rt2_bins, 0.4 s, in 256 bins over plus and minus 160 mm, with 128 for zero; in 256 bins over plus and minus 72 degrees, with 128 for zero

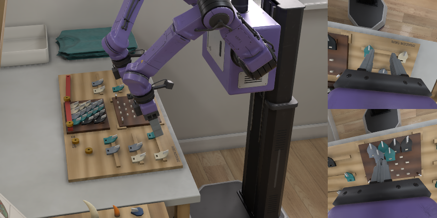R 424 -28 83, -29 -1 -96, 1 100 -1, 3. L 393 222 73, -29 0 -96, 2 100 -1, 46. Base. Camera 707 1709 1044, -19 -84 -51, -98 22 0

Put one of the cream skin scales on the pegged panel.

0 112 166 112 128 128 128 255 127 176 117 128 128 128 131 128 128 128
